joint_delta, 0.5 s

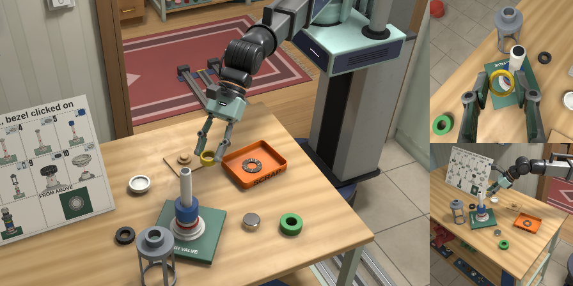R joints -40 96 101 100 -1 -49 1, 685 527 234, 57 47 -67, 63 -78 0, 35. Torso joints 625. Camera 1029 1316 1021, -31 -68 -66, -91 41 1

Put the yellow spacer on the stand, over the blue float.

R521505527527508502485492
